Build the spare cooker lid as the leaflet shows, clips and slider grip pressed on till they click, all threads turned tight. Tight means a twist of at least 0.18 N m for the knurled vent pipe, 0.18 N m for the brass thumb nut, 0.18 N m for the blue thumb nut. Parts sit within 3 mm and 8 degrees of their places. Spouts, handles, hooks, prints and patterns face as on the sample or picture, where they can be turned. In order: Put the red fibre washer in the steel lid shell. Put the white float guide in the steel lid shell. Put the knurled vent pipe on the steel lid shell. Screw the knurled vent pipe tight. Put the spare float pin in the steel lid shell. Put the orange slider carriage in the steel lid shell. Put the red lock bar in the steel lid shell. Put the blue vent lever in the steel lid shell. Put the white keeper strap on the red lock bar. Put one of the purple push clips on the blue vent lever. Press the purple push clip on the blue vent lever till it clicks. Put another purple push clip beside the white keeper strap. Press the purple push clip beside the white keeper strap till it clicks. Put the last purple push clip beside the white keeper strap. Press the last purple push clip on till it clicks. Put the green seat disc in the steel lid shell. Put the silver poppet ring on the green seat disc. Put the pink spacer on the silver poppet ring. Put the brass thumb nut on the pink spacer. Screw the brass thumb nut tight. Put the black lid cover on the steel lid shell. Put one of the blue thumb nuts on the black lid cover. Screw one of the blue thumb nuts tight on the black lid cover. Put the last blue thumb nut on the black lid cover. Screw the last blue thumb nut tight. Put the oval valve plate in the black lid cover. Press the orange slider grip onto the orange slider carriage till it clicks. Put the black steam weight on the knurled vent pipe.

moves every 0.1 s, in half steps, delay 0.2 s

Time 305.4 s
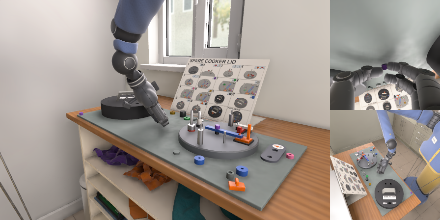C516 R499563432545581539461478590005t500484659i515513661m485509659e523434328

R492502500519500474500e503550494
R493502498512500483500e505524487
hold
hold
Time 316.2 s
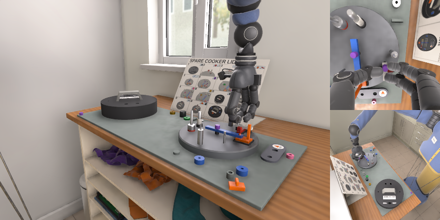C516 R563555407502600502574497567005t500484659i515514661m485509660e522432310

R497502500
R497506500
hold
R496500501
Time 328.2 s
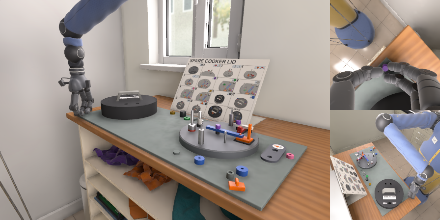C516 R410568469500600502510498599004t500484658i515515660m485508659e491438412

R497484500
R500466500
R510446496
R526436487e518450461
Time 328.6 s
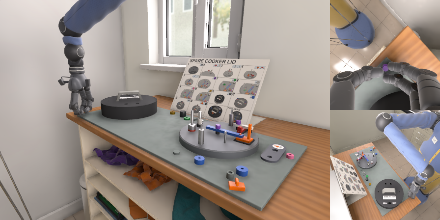C516 R410565469500600503510497599003t500485658i515515660m485505659e491437412

R559440475
R590454461
R610472453
R616486451e560486391
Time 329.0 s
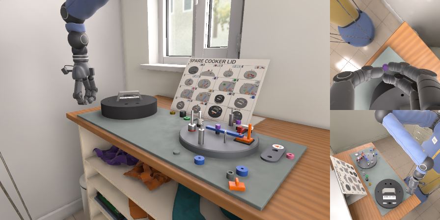C516 R419553465500600503510497599003t500485658i515515660m485505659e495428403

R616492451e554486391
R614490452e548488391
R613490454e543490391
R614490452
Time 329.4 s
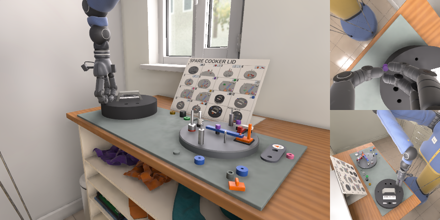C516 R445550454500600503510497599003t500485658i515515660m485505659e508424380

R617490452
R617490452
R616490454e518494406
R613490454e512492411
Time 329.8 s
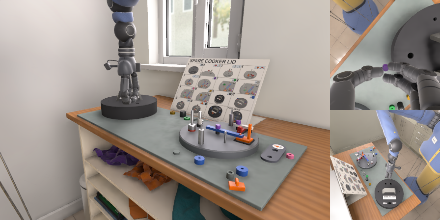C516 R470549444499600503510497599003t500485658i515515660m485505659e516422356

R613490454e511496413
R616492451e508498418
R617490452
R616490454
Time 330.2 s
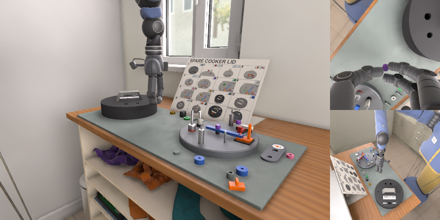C516 R496547433499600503510497599003t500485658i515515660m485505659e519421335

R616488454
R614488452e499498449
R614490452e498498458
R613490454e498500463
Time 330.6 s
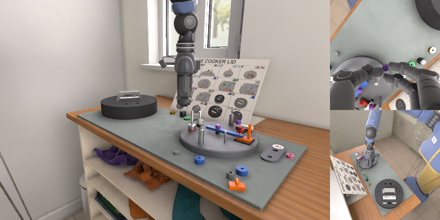C516 R522545422499600503510497599003t500485658i515515660m485505659e520421320

R614490452
R616488454
R613492454
R606500458e503510497
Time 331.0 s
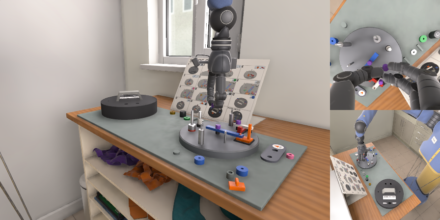C516 R547544411499600503510497599003t500485658i515515660m485505659e519421311

R583520465e505516509
R557538479
R526544489
R506536497
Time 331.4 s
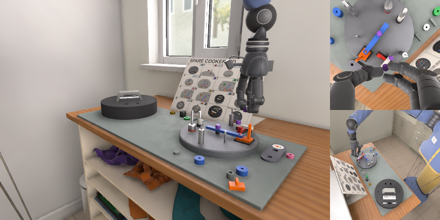C516 R569547402499600503510497599003t500485658i515515660m485505659e520423309

R499522501
R496510501
R496504501
hold
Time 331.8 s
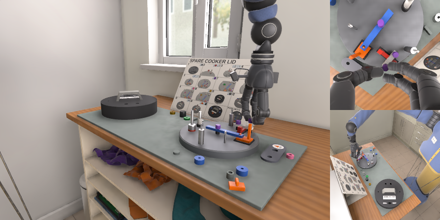C516 R571554401500600503510497599003t500485658i515515660m485505659e521428310

hold
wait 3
R496496501
R494496503
hold
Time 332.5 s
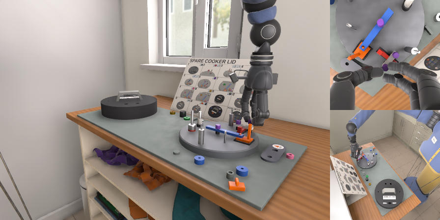C516 R571555401500600503510497599003t500485658i515515660m485505659e521428310

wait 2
R499498501
R500500500
R500500500
R501500501
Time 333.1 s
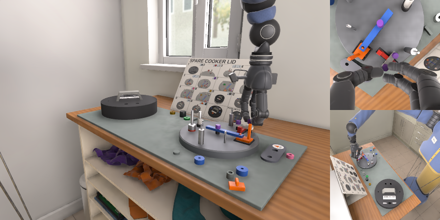C516 R571555402500600503510497599003t500485658i515515660m485505659e521428310

R500500503
R499502501
R497502500
R497504500
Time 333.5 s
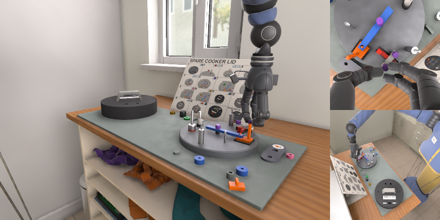C516 R571556402500600503510497599003t500485658i515515660m485505659e522429310

R497504500
hold
hold
hold
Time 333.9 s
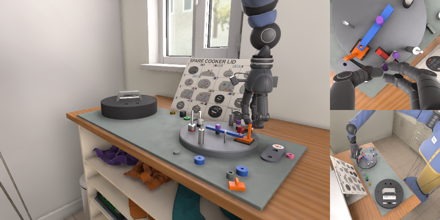C516 R571557402500600503510497599003t500485658i515515660m485505659e522430310

Rt500501500i500497499
Rt500499500i500499500
Rt500498500i500502500m500502500
Rt500497500i500503500m500503500
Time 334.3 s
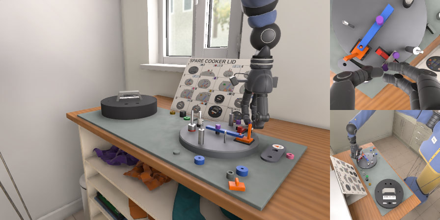C516 R571557402500600503510497599003t500485658i515515660m485505659e522430310

Rt500496500i500504500m500505500
Ri500505500m500510501
Ri500503500m500510501
Ri500499500
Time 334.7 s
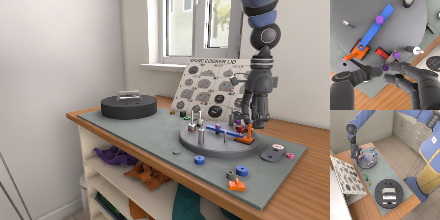C516 R572557402500600503510497599008t500482659i515518660m485508659e522430310

hold
hold
hold
R496494501
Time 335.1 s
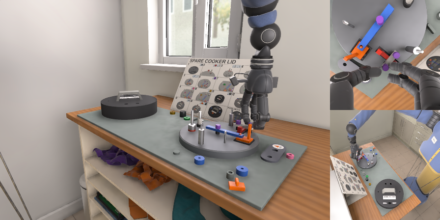C516 R572557402500600503510497599016t500480658i515519660m485518660e522430310

R496488501
R499482501m500501500
R499478501
R497478503
R494482508e500492514
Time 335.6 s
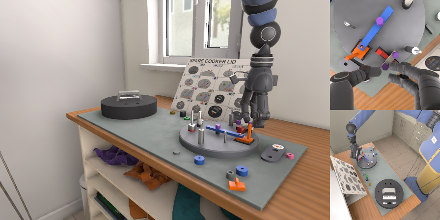C516 R571556402500600503510497599016t500480658i515518660m485518660e522429310

R491490517
R489496524
R491500522
R493504515
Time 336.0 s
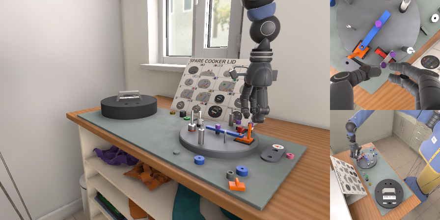C516 R571552403500600503510497599016t500480658i515518660m485519660e521427311

R494506508
R497508503
R497508500
R497508500
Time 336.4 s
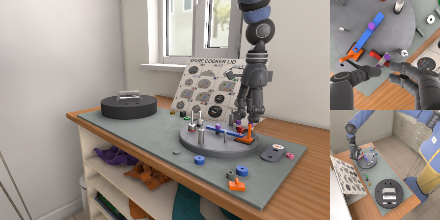C516 R570554407500600503510497599016t500480658i515518660m485519660e522428314

R496508501
R496512501
R497514503t500499502
R497516503
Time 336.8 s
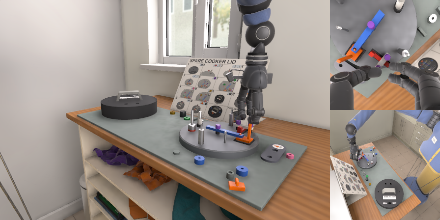C516 R570555407500600502510497599015t500481657i515518660m485519660e522429314

R497518503t500498505
R496520501
R496522501t500497507
R497524503t500496507
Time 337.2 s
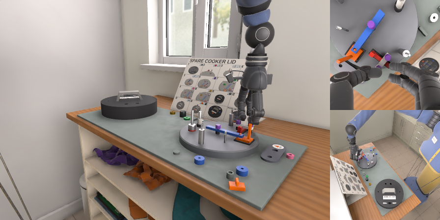C516 R570556407500600502510498599014t500482655i515518660m485519660e522429315

Rt500495508
Rt500493509
hold
Rt500492510
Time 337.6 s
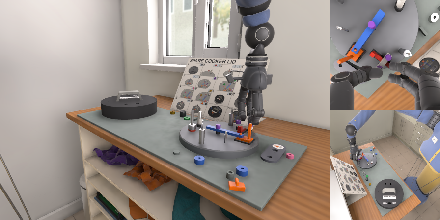C516 R570556407500600502510498599013t500483655i515518660m485519660e522430316

Rt500491511
Rt500489512
R494526500
R494530500t500488511
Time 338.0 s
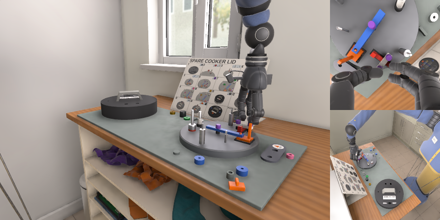C516 R570556407500600502510498599012t500484655i515518660m485519660e522430316

Rt500487511
R494532497t500486512
Rt500485512
hold
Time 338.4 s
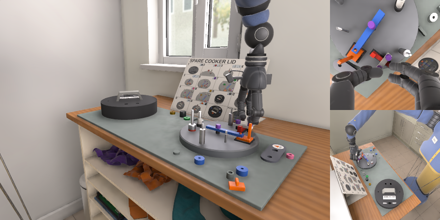C516 R570556407501600501510498599013t500484656i515518660m485519660e522430317

Rt500489510
R494526497t500491508
R494518497t500490508
R494512497
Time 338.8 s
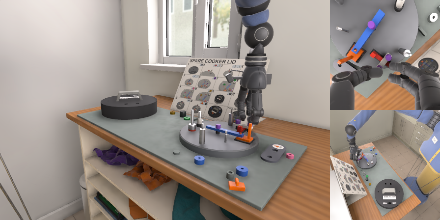C516 R570556407500600501510499600013t500483656i515518660m485519660e522430317

R494504497t500489509e500502492
R496502496t500488509
R494500494
R494486494t500489507
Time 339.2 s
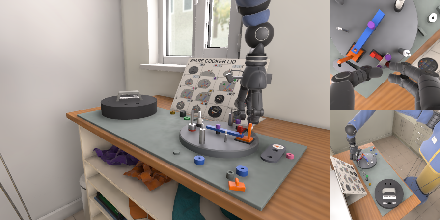C516 R570555408500600502510498600013t500483657i515518660m485519660e522429316

R493470498501498499500
R484452509501484499500
R471440525500464500500t500506496
R448454550500434500500t500508494e490458539
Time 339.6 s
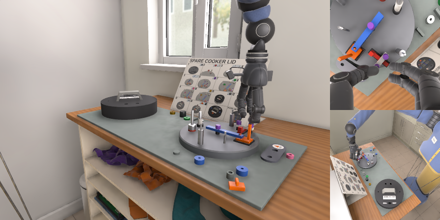C516 R570552407500600502509498600024t500472665i515518660m485519660e521427314

R424482572500406500500t500508494e490462562
R416506583499392499500e492476576
R414520584499390501500e491482583
R413522583499390501500e488482589
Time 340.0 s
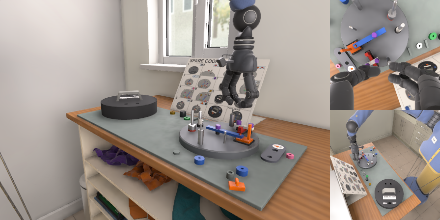C516 R560544417499600503463497593018t500478660i515518660m485519660e519417321

R413522583500388500500e483480590
R411522584500388500500e479480594
R414524581500390500500
R422530574501398501500e492524573
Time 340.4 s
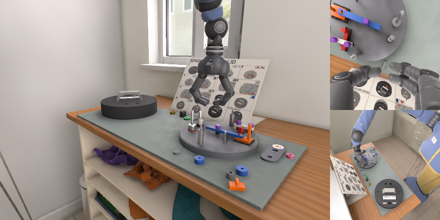C516 R542549435498600500406498535016t500480659i515518660m485519660e516412340

R435536562501410501500e509558550
R458542537501440501500e510556534
R480540519500474500500e506538524
R490524507501494499500
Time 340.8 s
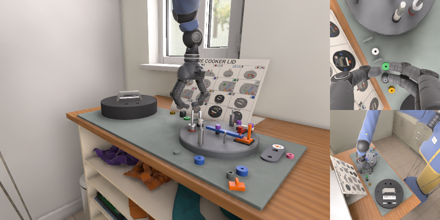C516 R525556451497600499408497460016t500480659i515518660m485519660e514415357

hold
hold
R499496501500500500500
hold
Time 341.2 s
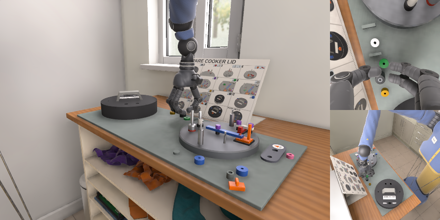C516 R523562453498600499414498449016t500480659i515518660m485519660e514419360

Rt500497500i500503500m500503501
R497500500t500491500i500509500m500509501
R497502500
R500512500m500506500
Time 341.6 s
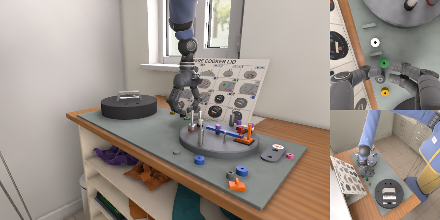C516 R523562453498600499414497449017t500480659i515519660m485519660e514419360

R501522501
R499526501
R497520500
R497510500
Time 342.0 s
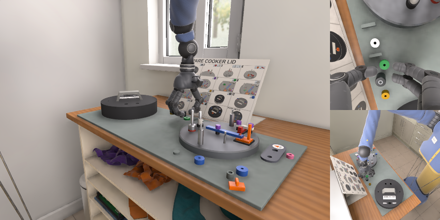C516 R523565453498600499414497450033t500471659i515527660m485527660e515421360

hold
hold
Rt500504500i500497500m500497500
Rt500507500i500495500m500495500
Ri500495500m500495500
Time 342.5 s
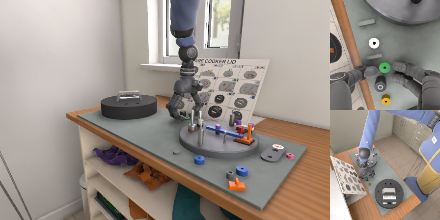C516 R523568453498600499414497449034t500471659i515527660m485527660e515424361

Ri500495500m500495500
Rt500502500i500495500m500495500
Rt500502500i500495500m500495500
Rt500499500i500498500m500495500
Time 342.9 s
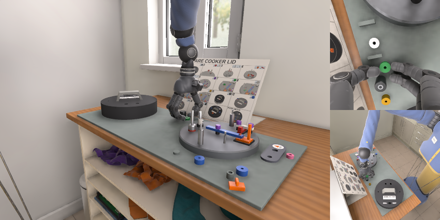C516 R523568453498600499414497449023t500477659i515522660m485522660e515424361

Rt500498500i500500499m500495500
Rt500498499m500495500
Rm500495499
Rm500495500
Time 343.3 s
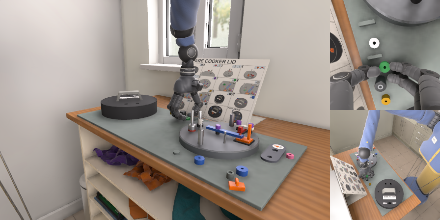C516 R523568453498600499414498449019t500477659i515520661m485516660e515424361

Rm500495500
Rm500495500
Rt500503500i500499500m500500499
Rt500505499i500497499m500499499
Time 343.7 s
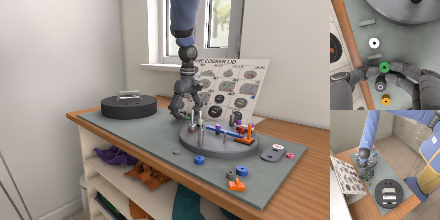C516 R523568453498600499414497449017t500476658i515520660m485511660e515424361

Rt500507500i500495500m500498500
Rt500502500i500499500m500500501
Rt500502499i500498499m500499500
Rt500502498m500499499
